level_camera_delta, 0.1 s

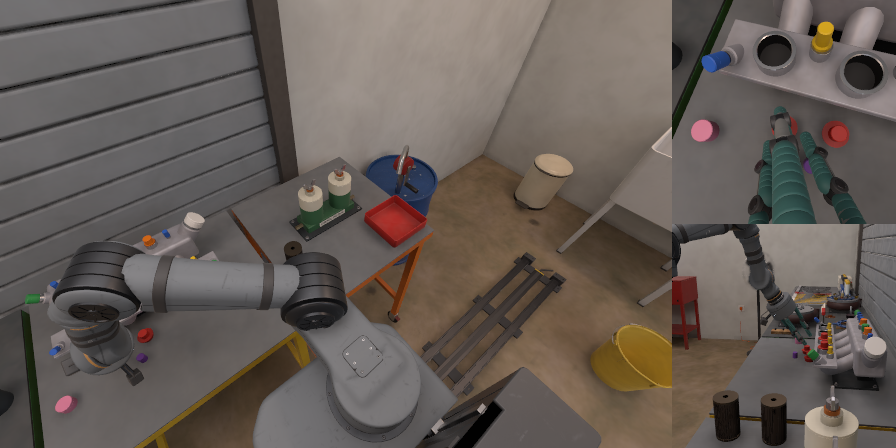R -586 802 250, -53 82 21, -6 -28 96, 41. Base. Camera 1711, 0 76 65, 100 0 0

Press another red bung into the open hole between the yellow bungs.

R492511502 B500500500
